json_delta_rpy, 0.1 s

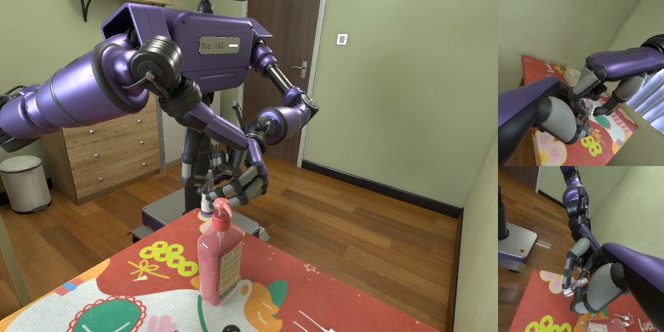R 593 -540 174, -2 -8 -100, 36 93 -9, 11, tips 30 54 195, 32 106 198, 11 78 122, -17 73 109, -38 71 98. L 591 -537 144, -26 -88 -39, -96 28 0, 29, tips 26 -53 217, 41 -108 218, 11 -110 219, -18 -75 98, -39 -73 89. Camera 1062 -1044 553, -51 75 -42, 81 59 6

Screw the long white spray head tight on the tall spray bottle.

{"right": {"grip": 0.03, "thumb": {"thumb_x": -5.7, "thumb_y": 3.5, "thumb_z": 0.1}, "index": {"index_x": 5.3, "index_y": -2.9, "index_z": 0.1}}, "left": {"position": {"x": -0.1, "y": -0.4, "z": 0.2}, "grip": 0.09}}
